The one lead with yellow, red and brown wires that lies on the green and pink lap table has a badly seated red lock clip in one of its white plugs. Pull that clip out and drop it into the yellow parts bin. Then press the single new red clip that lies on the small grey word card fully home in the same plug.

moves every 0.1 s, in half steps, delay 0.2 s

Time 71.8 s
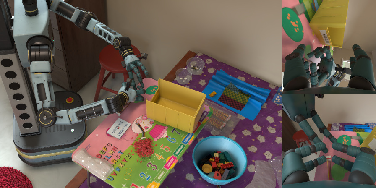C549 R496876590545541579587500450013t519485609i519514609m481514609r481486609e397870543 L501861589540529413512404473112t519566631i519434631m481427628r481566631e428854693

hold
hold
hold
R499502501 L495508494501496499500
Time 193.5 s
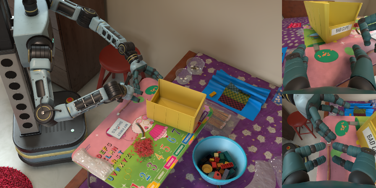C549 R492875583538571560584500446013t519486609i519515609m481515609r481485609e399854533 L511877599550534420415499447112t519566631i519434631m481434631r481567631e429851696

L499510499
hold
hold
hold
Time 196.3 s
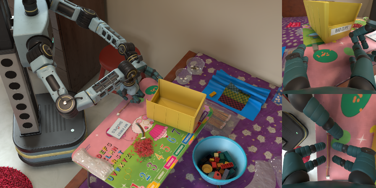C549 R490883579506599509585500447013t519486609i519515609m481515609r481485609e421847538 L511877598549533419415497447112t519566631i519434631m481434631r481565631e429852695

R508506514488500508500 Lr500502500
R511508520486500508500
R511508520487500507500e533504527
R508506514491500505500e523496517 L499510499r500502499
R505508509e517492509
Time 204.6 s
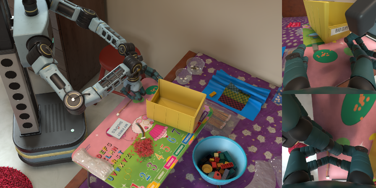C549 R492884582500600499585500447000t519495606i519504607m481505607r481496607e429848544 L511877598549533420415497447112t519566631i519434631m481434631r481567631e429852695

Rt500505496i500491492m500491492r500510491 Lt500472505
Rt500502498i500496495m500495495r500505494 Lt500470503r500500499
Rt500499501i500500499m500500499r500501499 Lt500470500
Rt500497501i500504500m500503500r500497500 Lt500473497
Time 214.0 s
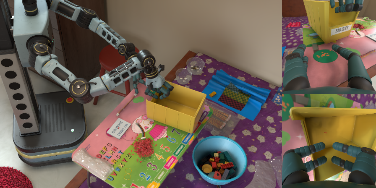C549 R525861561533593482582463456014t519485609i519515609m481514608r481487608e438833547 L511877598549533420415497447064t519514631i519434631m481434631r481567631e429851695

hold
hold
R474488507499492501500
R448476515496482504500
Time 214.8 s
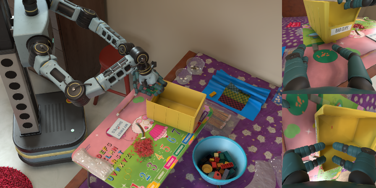C549 R513855564533593484588464470014t519485609i519515609m481515609r481485609e431831541 L511877598549533419415497447064t519514631i519434631m481434631r481567631e429851695

R418496473486430521500
R425506460486426524500
R428510455486424524500
R430512450485422522500
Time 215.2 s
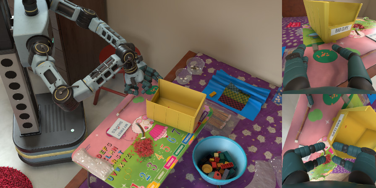C549 R498854561528595488596473510014t519485609i519515609m481515609r481485609e420828533 L511877598549533420415497447064t519514631i519434631m481434631r481567631e429851695

R431518449485422522500
R434522449488422522500
R440530449492424524500
R444534451498424524500
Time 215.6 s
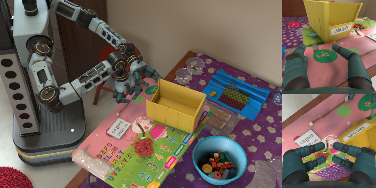C549 R486857552521597491582487555014t519485609i519515609m481515609r481485609e407823528 L511877598549533420415497447064t519514631i519434631m481434631r481567631e429851695

R450540451502424526500
R451546453503424527500e473492495
R458550457502426526500e485498498
R465552465502432523500e493504498
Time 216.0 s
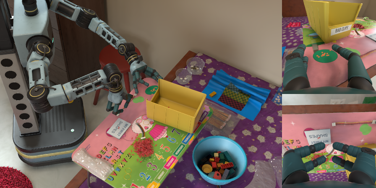C549 R477864543509600498549497587014t519485609i519515609m481515609r481485609e398819526 L511877598549533420415497447064t519514631i519434631m481434631r481567631e429851695

R473558473501452516500
R478562479501474510500
R486560488
R493550495
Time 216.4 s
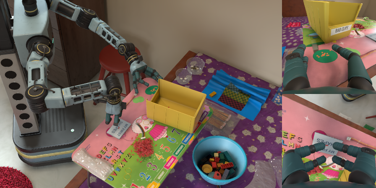C549 R471874538498600501519500598014t519485609i519515609m481515609r481485609e397819526 L511877598549533420415497447064t519514631i519434631m481434631r481567631e429852695

R497530500
R499514501
hold
hold
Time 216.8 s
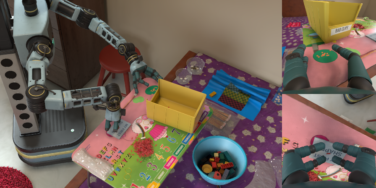C549 R470881537497600501518500598014t519485609i519515609m481515609r481485609e396819526 L511877598549533420415497447064t519514631i519434631m481434631r481567631e429852695

hold
R500508500
R500516500
R499520499
R499516499
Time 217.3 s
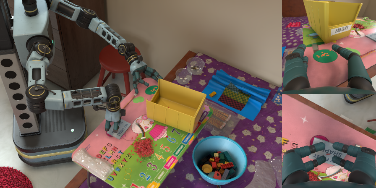C549 R470882537497600501518500598014t519485609i519515609m481515609r481485609e397819526 L511877598549533420415497447064t519514631i519434631m481434631r481567631e429852695

R499512499
R499508501
R499506501
hold
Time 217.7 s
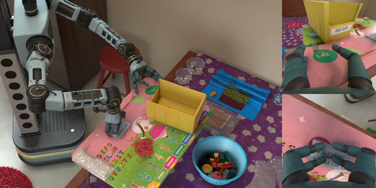C549 R470885537497600501518500598014t519485609i519515609m481515609r481485609e397820526 L511877598549533420415497447064t519514631i519434631m481434631r481567631e429852695

hold
Rt500505500i500495500m500496501r500504501
hold
Rt500505500i500495500m500496501r500504501
R500502500500502500500t500505500i500495500m500495501r500505501
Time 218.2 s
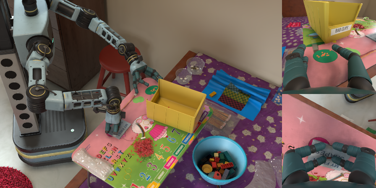C549 R470885537497600500518500598008t519488609i519512609m481512609r481488609e397819526 L511877598549533420415497447064t519514631i519434631m481434631r481567631e429852695

Rt500505500i500495500m500495500r500505500
Rt500505500i500495500m500495500r500505500
Rt500501499i500499499m500499499r500501499
Rt500501498i500497497m500496497r500503497
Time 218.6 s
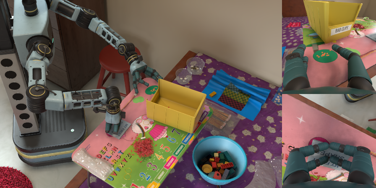C549 R470885537498600500519500598000t519494609i519507610m481509610r481491609e397819526 L511877598549533420415497447064t519514631i519434631m481434631r481567631e429852695

Rt500500499i500499498m500498498r500502498
Rt500501499i500498498m500497498r500503498
Rt500500499i500499499m500498499
Rr500502499
R499500501
R499494501
R499486501t500501500
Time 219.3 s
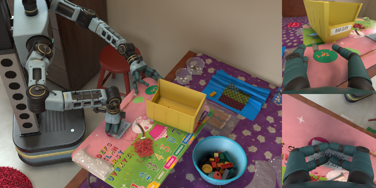C549 R470885537498600500519500598000t519493608i519507608m481509609r481491609e397819526 L511877598549533420415497447064t519514631i519434631m481434631r481567631e429852695

R500478500
R500476500
R500470500
R499468501
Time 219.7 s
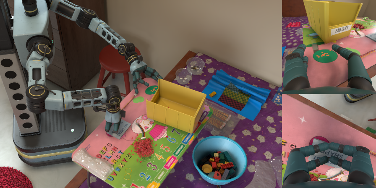C549 R470882537497600501519500598000t519493608i519507608m481509609r481491609e396819526 L511877598549533420415497447064t519514631i519434631m481434631r481567631e429852695

R499474501
hold
hold
hold
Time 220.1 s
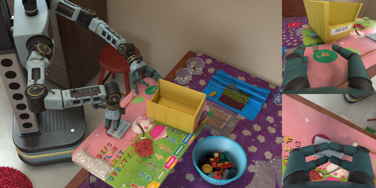C549 R470878537498600500519500598000t519493608i519507608m481509609r481491609e396819525 L511877598549533420415497447064t519514631i519434631m481434631r481567631e429852695

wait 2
Re503484503
hold
Re504468504
Re505464506
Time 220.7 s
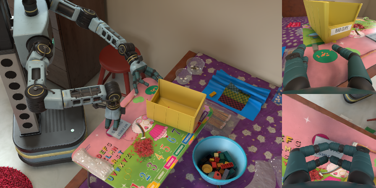C549 R470878537497600501519500598000t519493608i519507608m481509609r481491609e396817526 L511877598549533420415497447064t519514631i519434631m481434631r481567631e429852695

Re504460507
Re505458509
R500498503500502500500e508454512
R504490513503516500500
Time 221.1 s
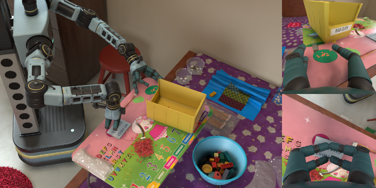C549 R470878537497600500519500598000t519493608i519507608m481509609r481491609e397810527 L511877598549533420415497447064t519514631i519434631m481434631r481567631e429852695

R509482524504534499500
R515480540506554500500
R519484550506566500500
R525488559508572500500
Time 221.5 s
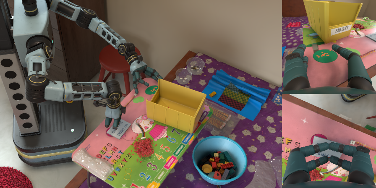C549 R471876539497600502531499595000t519493608i519507608m481509609r481491609e398807528 L511877598549533420415497447064t519514631i519434631m481434631r481567631e429851695

R529490563508576500500
R530492565508576500500
R530494565508578500500
R529496563508578500500
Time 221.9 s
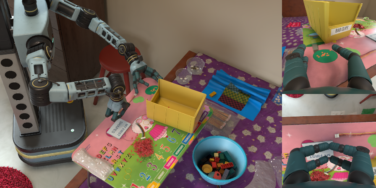C549 R476874550499600507569496572000t519493608i519507608m481509609r481491609e403816527 L511877598549533420415497447064t519514631i519434631m481434631r481567631e429851695

R529496563508578500500
R530494565508578500500
R531494566508578500500
R530494568507578499500
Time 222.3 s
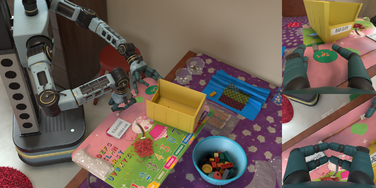C549 R481873560502599511592494538000t519493608i519507608m481509609r481491609e408832528 L511877598549533420415497447064t519514631i519434631m481434631r481567631e429851695

R530494565510576499500
R527494559516568496500
R522494550527558494500
R515496537543540488500e469516490
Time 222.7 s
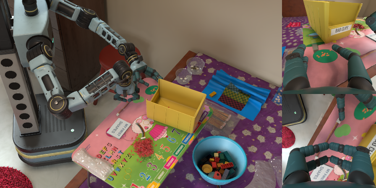C549 R487872573509599514599493485000t519493608i519507608m481509609r481491609e417844535 L511877598549533420415497447064t519514631i519434631m481434631r481567631e429851695

R510498526559524478500e438528483
R508498517569514472500e424556491
R505498512572510469500
R505498509571510467500
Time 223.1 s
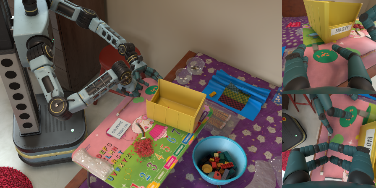C549 R490871580522590537592494461000t519493608i519507608m481509609r481491609e410849533 L511877598549533420415497447064t519514631i519434631m481434631r481568631e429851695

R507500507569510469500
R508502509568510470500
R508504512565510470500
R507506513559508473500
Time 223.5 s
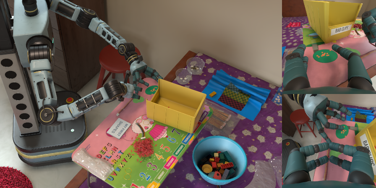C549 R492870582540561568588496452000t519493608i519507608m481509609r481491609e398867540 L511877598549533420415497447064t519514631i519434631m481434631r481567631e429852695

R505512514548508478500
R508520517532504484500r500502499
R509524519
R508520514
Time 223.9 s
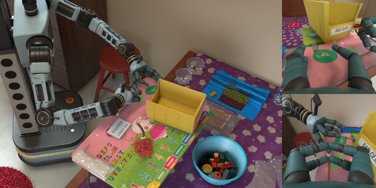C549 R493871585551529581585500447000t519493608i519507608m481508609r481491609e393879552 L511877598549533420415497447064t519514631i519434631m481434631r481567631e429852695

hold
hold
hold
R499502501
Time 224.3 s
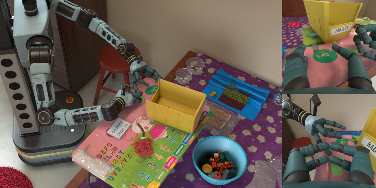C549 R495874587552524582585500447000t519493608i519507608m481509609r481491609e393880553 L511877598549533420415497447064t519514631i519434631m481434631r481567631e429852695

R499506501
R499508501
R500510500
R499510501
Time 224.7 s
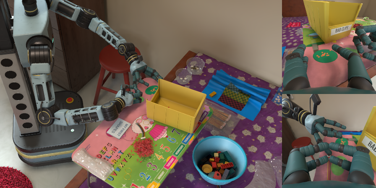C549 R495875587551524582585500447000t519493608i519507608m481509609r481491609e393880554 L511877598549533420415497447064t519514631i519434631m481434631r481567631e429852695

R499508501
R499506501
hold
hold
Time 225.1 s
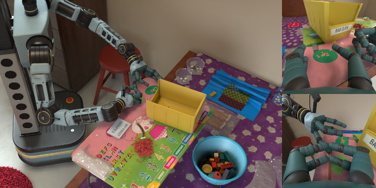C549 R495877587551524582585500447000t519493608i519507608m481509609r481491609e393881554 L511877598549533420415497447064t519514631i519434631m481434631r481567631e429852695

hold
R501500504
R505500509
R508500512
R508500512
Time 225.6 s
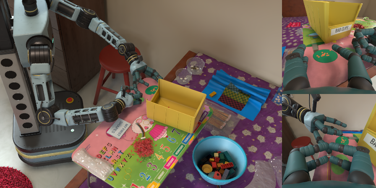C549 R495877587551524582585500447000t519493608i519507608m481509609r481491609e393881554 L511877598549533420415497447064t519514631i519434631m481434631r481567631e429852695

R502502509
R501504504
hold
hold
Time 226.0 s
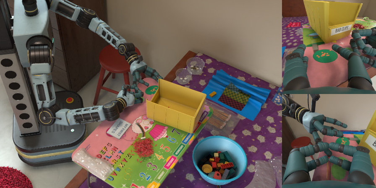C549 R496877589551524582585500447000t519493608i519507608m481509609r481491609e394881555 L511877598549533420415497447064t519514631i519434631m481434631r481567631e429852695

hold
R499500501
R499502501
hold
R499502501
R499502501
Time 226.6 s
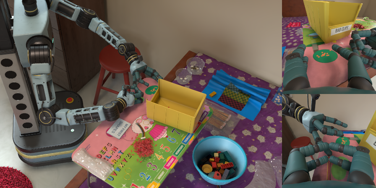C549 R496878589551524582585500447000t519493608i519507608m481509609r481491609e394881555 L511877598549533420415497447064t519514631i519434631m481434631r481567631e429852695

hold
R500500500
R500500500
hold
R499500501
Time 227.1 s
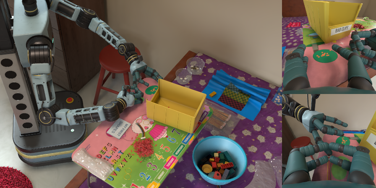C549 R496878589551524582585500447000t519493608i519507608m481509609r481491609e394881555 L511877598549533420415497447064t519514631i519434631m481434631r481567631e429852695

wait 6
R500500500
R501500499
R500500500
hold
R499500501
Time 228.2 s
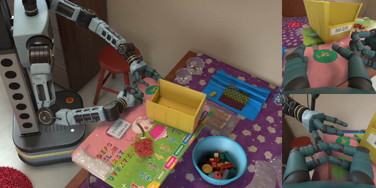C549 R496878589551524582585500447000t519493608i519507608m481508609r481491609e394881555 L511877598549533420415497447064t519514631i519434631m481434631r481567631e429852695

R496500501
hold
hold
hold
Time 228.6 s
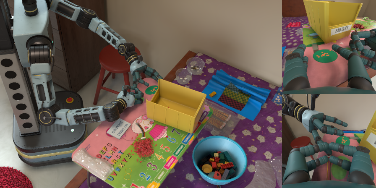C549 R496879589552524582585500447000t519493608i519507608m481508609r481491609e394881555 L511877598549533420415497447064t519514631i519434631m481434631r481567631e429852695

hold
R500500500
hold
hold
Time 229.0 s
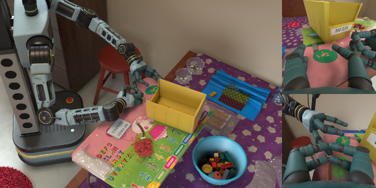C549 R496879589551524582585500447000t519493608i519507608m481509609r481491609e394881555 L511877598549533420415497447064t519514631i519434631m481434631r481567631e429852695

hold
R500500500
hold
hold
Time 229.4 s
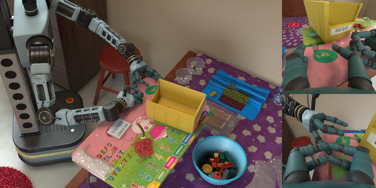C549 R496879589551524582585500447000t519493608i519507608m481509609r481491609e394881555 L511877598549533420415497447064t519514631i519434631m481434631r481567631e429852695

hold
hold
R499500499
hold
hold
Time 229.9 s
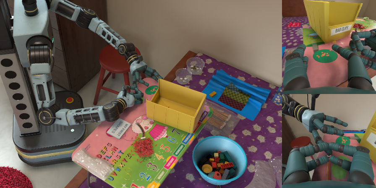C549 R496879589551524582585500447000t519493608i519507608m481509609r481491609e394881555 L511877598549533420415497447064t519514631i519434631m481434631r481567631e429852695

hold
hold
hold
Rt500498500i500501500m500500499r500500499
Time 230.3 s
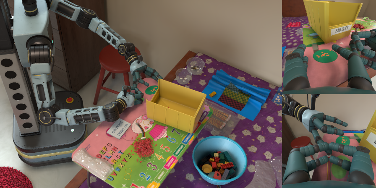C549 R496879589551524582585500447000t519493608i519507608m481509609r481491609e394881555 L511877598549533420415497447064t519514631i519434631m481434631r481567631e429852695

Rt500495501i500505501m500503500r500497500
Rt500493501i500507501m500506500r500495500
Rt500494501
Ri500504500r500496500
hold
